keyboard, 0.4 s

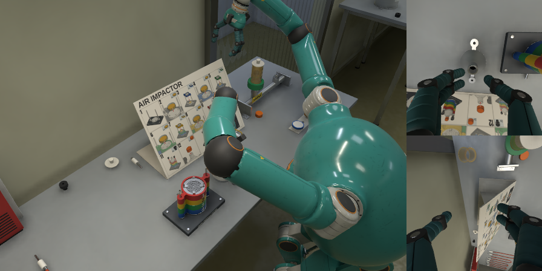R 79 647 1213, -33 94 -4, 71 22 -67, 83, tips 0 -51 145, 12 49 146, -12 49 147. L 67 848 828, 0 100 0, -70 0 -71, 34, tips 0 26 145, 12 -25 146, -12 -25 146. Base. Camera 957, 0 68 73, 100 0 0

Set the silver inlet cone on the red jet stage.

R> d17 f67 w82 i3 l10 L> x1
